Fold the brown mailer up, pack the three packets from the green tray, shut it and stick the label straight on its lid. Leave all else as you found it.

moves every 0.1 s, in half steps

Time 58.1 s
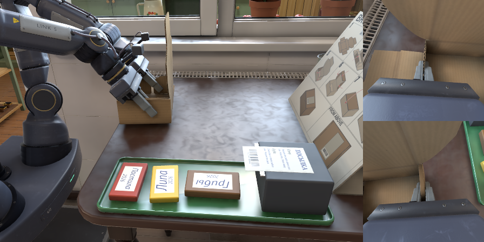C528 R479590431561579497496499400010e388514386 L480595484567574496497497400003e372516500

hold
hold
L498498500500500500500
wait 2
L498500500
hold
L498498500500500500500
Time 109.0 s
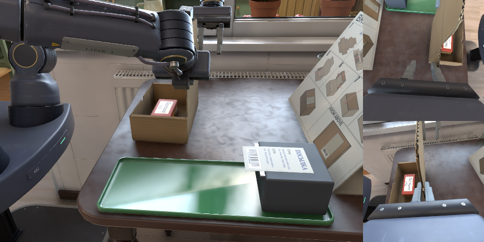C528 R501563419511562578599500485008e424506343 L517560465492584446401500515046e444507502

L450520493484500501500
L443520477476502505500
L442512459474502505500
L449500451476502503488
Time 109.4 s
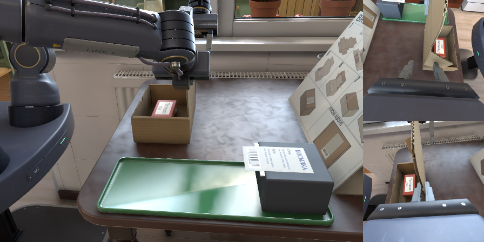C528 R500563419510562578599500487008e424506343 L507563461490574434401500514052e437503508

L459498444478502503500
L471496438476500503461
L494498438480500503500
L511498443486500501500
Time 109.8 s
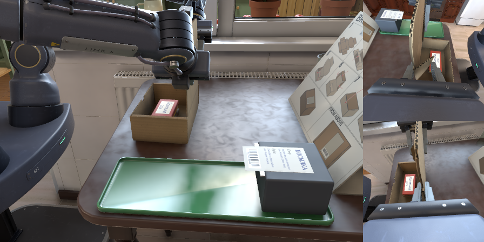C528 R501563419512562578599500485007e424506343 L503563449489564424401500515032e436502509

L512498461492500502500
L503498480
L498498492498500500493
L496500496500500500493
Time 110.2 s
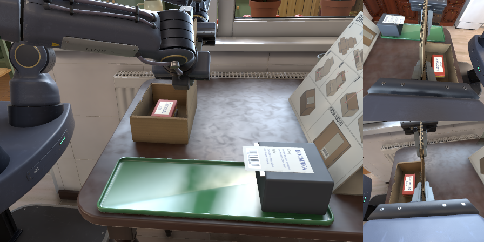C528 R501563419511562578599500486008e424506343 L505563446488561422401500515010e438504508

L498500496502500500495
L498500496502498500495
L498500496502498500495
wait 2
R498498504502502500517
hold
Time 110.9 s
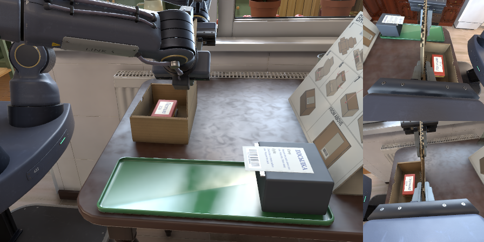C528 R501563419511562578599500486008e424506343 L505563446487561422401500516009e439504508

hold
hold
hold
hold
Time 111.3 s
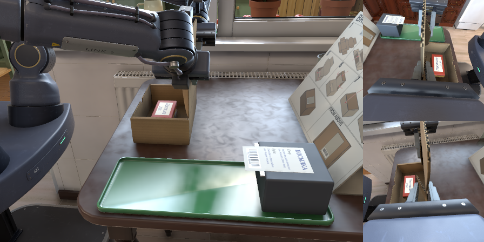C528 R501563419511562578599500485025e424506343 L505563445488561422401500515009e438504508

R497486486498502500500
R492462458492502502500
R488440431486502501505
R484432423484502501500
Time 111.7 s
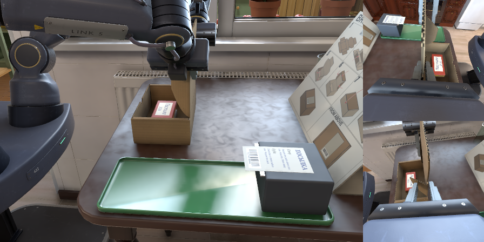C528 R499555410512567574599500484030e420502343 L505563445488561422401500515009e438504508

R494432434482502501504
R517438453476502497500
R537444476470500490505
R553446489469500488500
